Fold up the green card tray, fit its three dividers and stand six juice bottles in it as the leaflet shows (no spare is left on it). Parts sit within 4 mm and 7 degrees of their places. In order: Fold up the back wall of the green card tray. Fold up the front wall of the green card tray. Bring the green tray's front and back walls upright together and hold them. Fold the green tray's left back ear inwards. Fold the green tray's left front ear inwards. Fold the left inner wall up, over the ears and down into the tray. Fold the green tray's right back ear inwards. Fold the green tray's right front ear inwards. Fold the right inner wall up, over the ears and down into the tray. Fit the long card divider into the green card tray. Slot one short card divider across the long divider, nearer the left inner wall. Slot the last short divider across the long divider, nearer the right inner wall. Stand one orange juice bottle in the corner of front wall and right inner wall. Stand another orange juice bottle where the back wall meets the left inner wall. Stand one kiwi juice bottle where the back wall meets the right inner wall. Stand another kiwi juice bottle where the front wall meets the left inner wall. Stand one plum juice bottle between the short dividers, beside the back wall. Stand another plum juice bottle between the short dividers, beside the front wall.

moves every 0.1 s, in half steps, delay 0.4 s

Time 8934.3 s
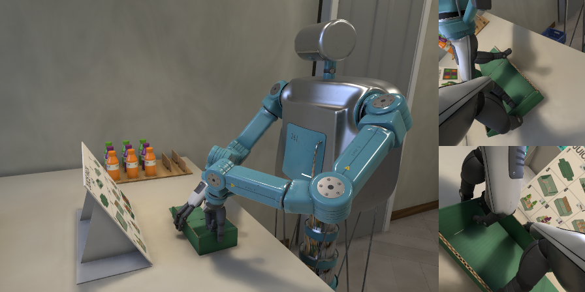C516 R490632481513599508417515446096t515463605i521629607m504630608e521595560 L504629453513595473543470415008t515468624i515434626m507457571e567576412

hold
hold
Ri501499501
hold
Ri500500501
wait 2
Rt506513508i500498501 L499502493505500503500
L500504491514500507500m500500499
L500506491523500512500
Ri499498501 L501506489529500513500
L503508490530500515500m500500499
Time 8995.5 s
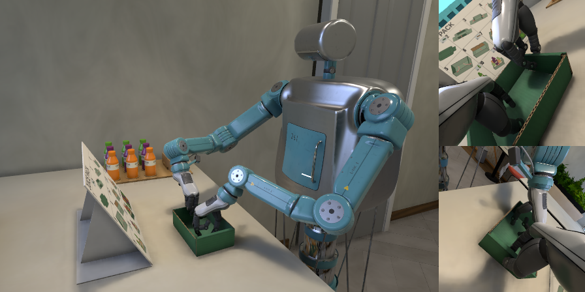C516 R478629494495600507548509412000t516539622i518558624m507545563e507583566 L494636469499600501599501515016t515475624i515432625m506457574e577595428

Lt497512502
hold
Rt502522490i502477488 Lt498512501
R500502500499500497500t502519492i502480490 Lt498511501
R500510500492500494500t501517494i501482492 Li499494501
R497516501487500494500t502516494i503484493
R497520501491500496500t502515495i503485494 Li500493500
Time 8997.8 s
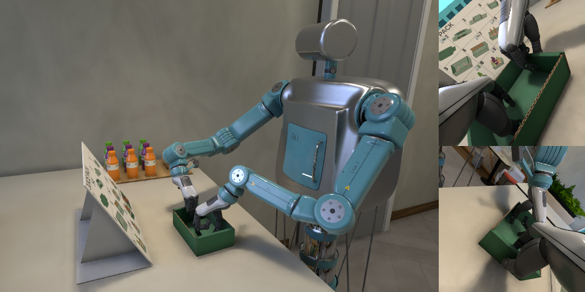C516 R479632493499600499548499412000t516536623i517555623m507546560e509585567 L495636469500600501599500515019t514476624i515429625m506457574e577595428

R499448502t500495500i500503500m500499501 L499432497500500500500t500493499i500501500e479478487
R498436504t500491500i500510501m500498504 L501414498t500493499i501503499e474472485
R496434509t499492501m499499505 L504410491t500495499
R492444525500510500500i499507501m499499508 L511418479500504500500i500502499
R487458543498522499500i499503501m499498508 L522430462499510502500
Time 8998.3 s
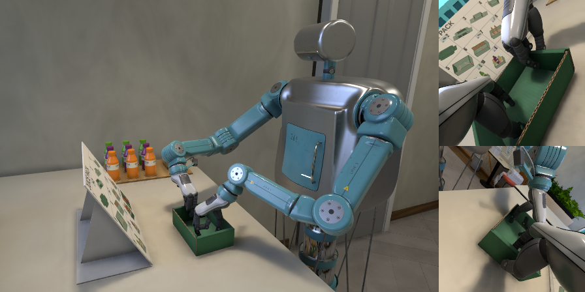C516 R478629494501600497548497412003t516534623i516558624m507546561e509584568 L495632467502600500599498515027t515483625i514427626m506457574e576594427

R480472562498532499500m500499507 L531442446501516503500
R477482573498538499500m500499503 L537452436503518504500
R474486579500538500500m500501502 L539456432502518505500
R473488580500538500500 L539458430500518504500
R473488580498538499500 L539458430500520504500
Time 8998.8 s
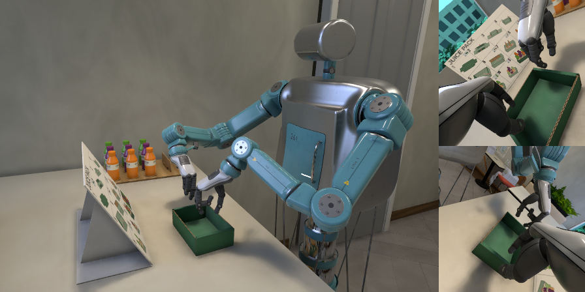C516 R477614499501600496541497409016t515525624i516568625m506544570e507581575 L497611463500600500599500512017t515476624i515430625m506457574e573588420

R476488580498538499500m500500501 L540458429501520503500
R476488580500538500500 L540458429503518504500
R473488580500538500500 L539458430503518504500
R473488580500538500500 L539458430502518505500
R473486580498538499500 L539458430500518504500
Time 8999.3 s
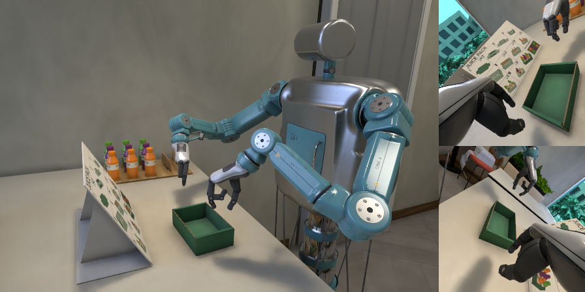C516 R470609519499600495508495400017t515525624i515569625m506543573e513579595 L507598445495600501600505495017t515476624i515430625m506457574e586583403

R474486579497538501500 L540458429500518504500
R474486579499538502500e535476547 L540458429503518504500
R475488581500538500500 L539458430503518504500
R475488581500538500500 L539458430502518505500
R474486579500538500500 L538458429502518505500
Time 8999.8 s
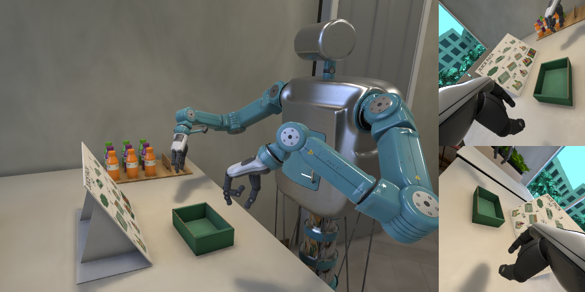C516 R463606540498600495473494404017t515525624i515569625m506543574e521573611 L518587427491600503597509478017t515476624i515430625m506457574e603573389

R474486579500538500500 L540456429501520503500
R473486580500538500500 L540458429501520503500
R473488580500538500500 L539458430502518505500
R476488580500538500500 L539458430502518505500
R474486579500538500500 L539456430500518504500
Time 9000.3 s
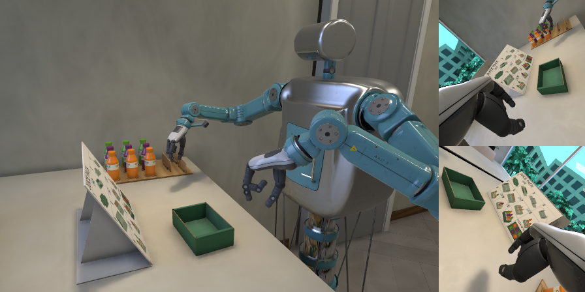C516 R457602559496600494445493417017t515525624i515569625m506543574e530566622 L527577410488599506592514464017t515476624i515430625m506457574e619561383

R477488569500532500500 L533462438501516503500
R482492554500526500500 L526472453499512502500
R490496533502516501500 L516484472500508500500
R496498513 L508494488
hold
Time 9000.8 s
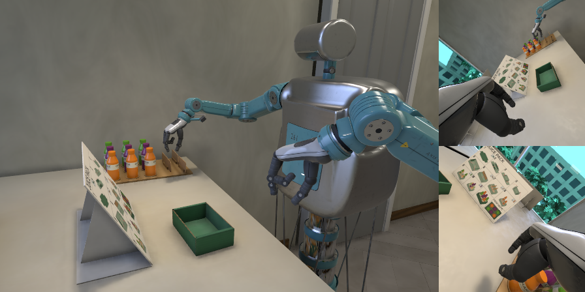C516 R450598582494600495418492443017t515525624i515569625m506543574e536563627 L538564390484598510583519448017t515476624i515430625m506457574e626553381

hold
R500500500500500500500
Rt500499500i500501500
Rt500495501i500507501m500501505
Rt500484502i500519502m499506525
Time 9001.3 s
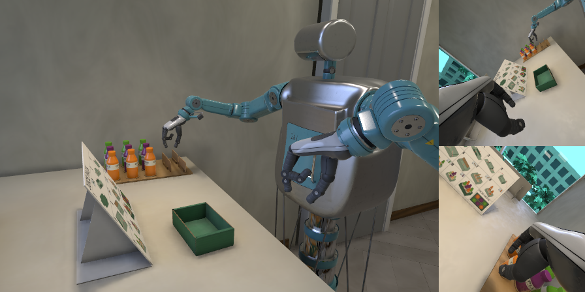C516 R447597590493600496412492454017t515525624i515569625m506543574e537563627 L542560383484598512579520443017t515476624i515430625m506457574e626552381

Rt500474501i502525501m498530545
Rt500472499i505525499m498553544
Rt500477497i506519497m498551527
Rm501533507
Rm500518500
hold
